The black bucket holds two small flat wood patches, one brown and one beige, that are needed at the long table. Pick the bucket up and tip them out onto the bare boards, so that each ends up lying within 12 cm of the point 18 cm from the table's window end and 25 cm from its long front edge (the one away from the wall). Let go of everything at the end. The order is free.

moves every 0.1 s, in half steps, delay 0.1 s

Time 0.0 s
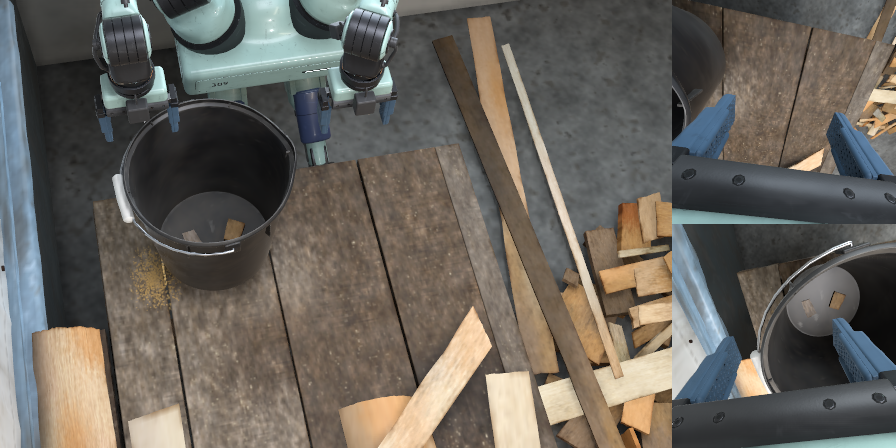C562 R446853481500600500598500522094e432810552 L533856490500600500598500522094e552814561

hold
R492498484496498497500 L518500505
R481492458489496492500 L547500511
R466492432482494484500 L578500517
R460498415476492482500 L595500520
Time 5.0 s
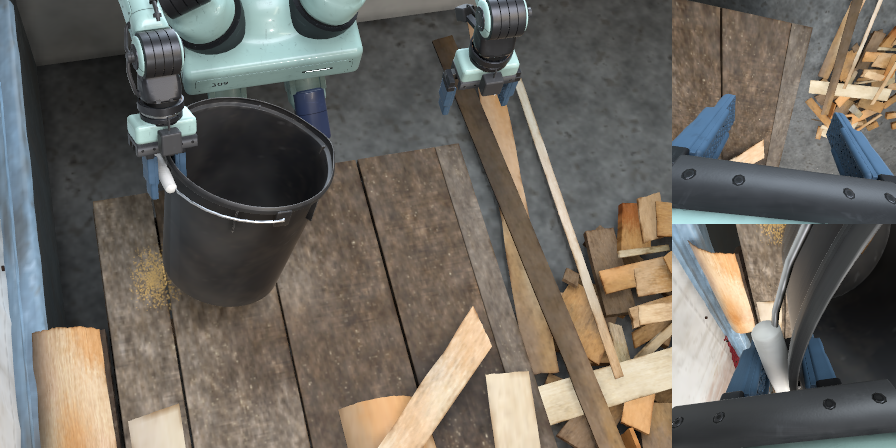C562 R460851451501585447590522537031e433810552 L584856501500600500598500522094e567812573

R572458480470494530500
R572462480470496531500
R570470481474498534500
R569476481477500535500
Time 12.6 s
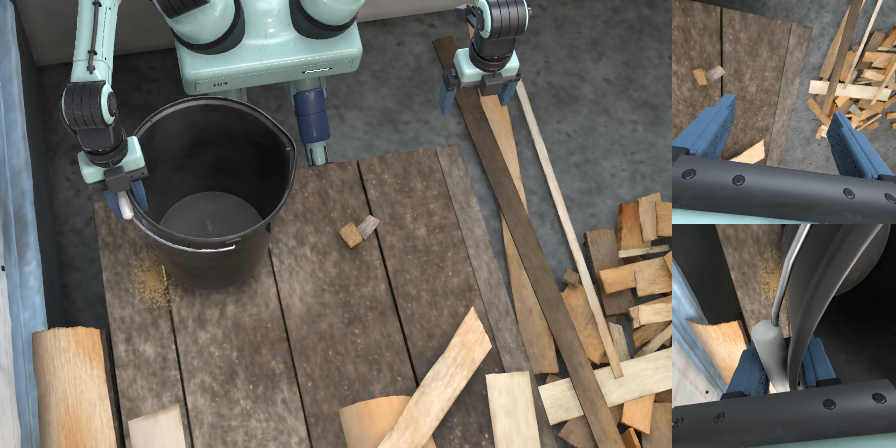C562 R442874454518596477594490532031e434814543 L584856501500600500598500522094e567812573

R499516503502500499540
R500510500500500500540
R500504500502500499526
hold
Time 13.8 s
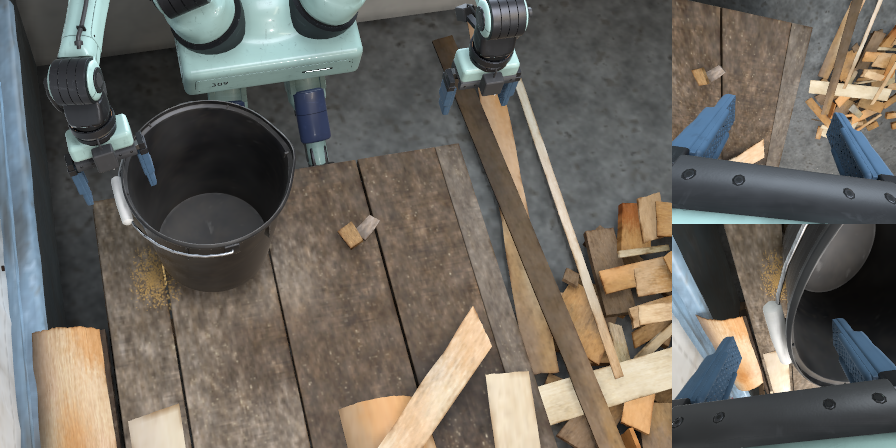C562 R438860459519596478594489532094e432813545 L584856501500600500598500522094e567812573

R455422560
R453448566
R464474550
hold
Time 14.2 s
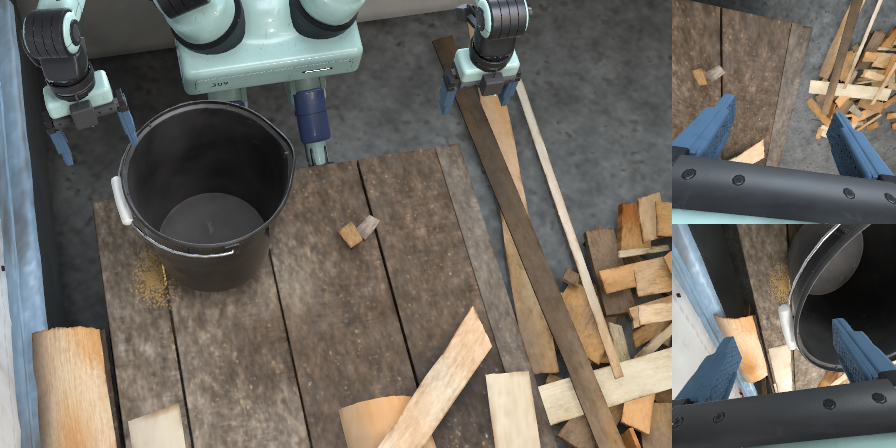C562 R431847469519596478594489532094e430811552 L584856501500600500598500522094e567812573

hold
hold
hold
hold
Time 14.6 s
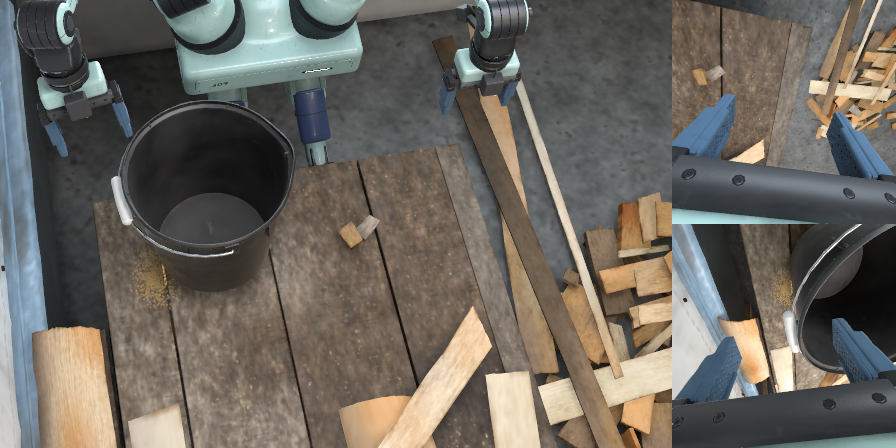C562 R430847471519596478594489532094e429810555 L584856501500600500598500522094e567812573

hold
hold
hold
hold
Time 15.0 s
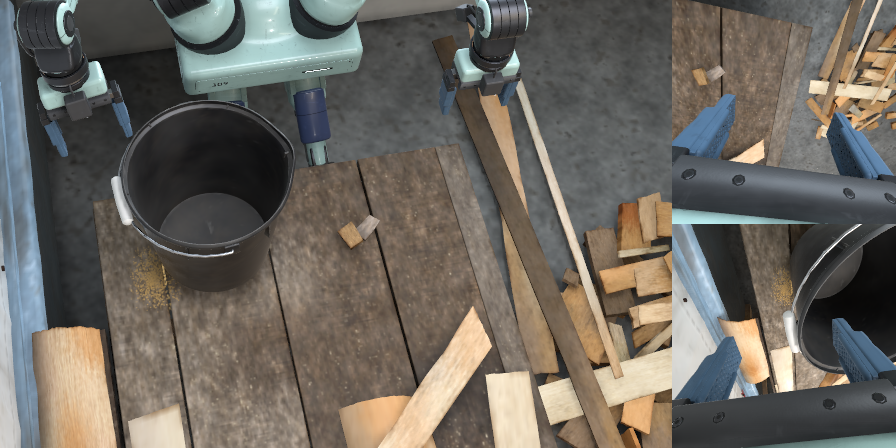C562 R430847471519596478594489532094e429810555 L584856501500600500598500522094e567812573

hold
hold
hold
hold
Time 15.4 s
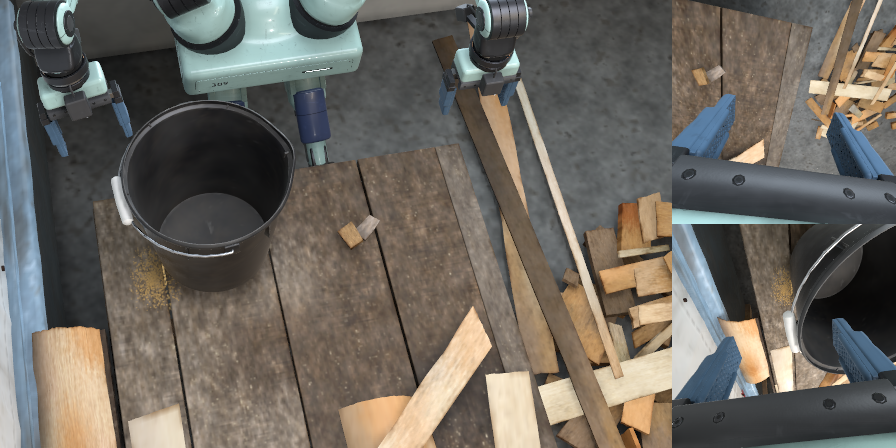C562 R430847471519596478594489532094e429810555 L584856501500600500598500522094e567812573

done
